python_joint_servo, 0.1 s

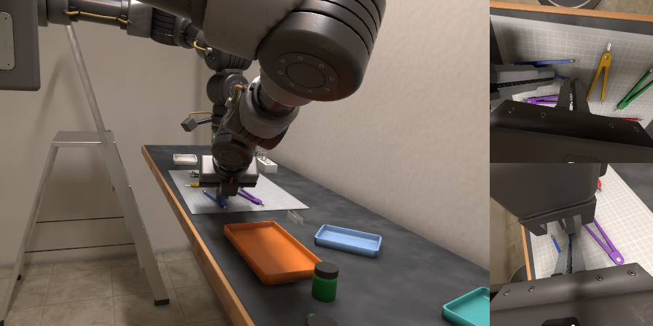R joints 72 41 -110 114 -14 -16 -109, 473 -79 18, 26 70 -67, 94 -35 0, 5. L joints 88 -8 -109 77 -71 3 157, 494 -35 26, 0 0 -100, 32 95 0, 7. Torso joints 741. Base. Camera 105 -786 257, 50 84 -21, 87 -50 6
right.servo_j([1.265, 0.722, -1.927, 1.990, -0.252, -0.283, -1.906])
right.gripper.move(0.005)
left.servo_j([1.542, -0.136, -1.906, 1.345, -1.245, 0.049, 2.740])
left.gripper.move(0.007)
torso.move(0.741)
base.move(0.000, 0.000, 0.000)

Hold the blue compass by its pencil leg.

right.servo_j([1.265, 0.722, -1.927, 1.989, -0.252, -0.282, -1.906])
right.gripper.move(0.000)
left.servo_j([1.556, -0.138, -1.933, 1.359, -1.211, 0.063, 2.549])
left.gripper.move(0.000)
